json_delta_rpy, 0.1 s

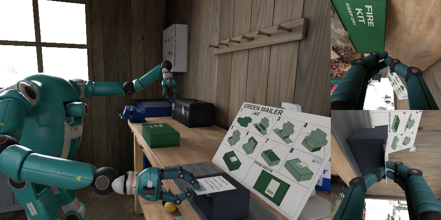R 697 -501 82, 99 9 -8, 8 4 100, 0, tips 0 -6 145, 12 7 146, -12 6 146. L 619 235 229, 15 -42 -89, 94 34 0, 0, tips 0 5 144, 12 -4 146, -12 -3 146. Base. Camera 648 -1035 375, -5 99 -16, 100 5 1

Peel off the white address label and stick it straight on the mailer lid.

{"right": {"position": {"x": 0.1, "y": 0.2, "z": 5.6}}}
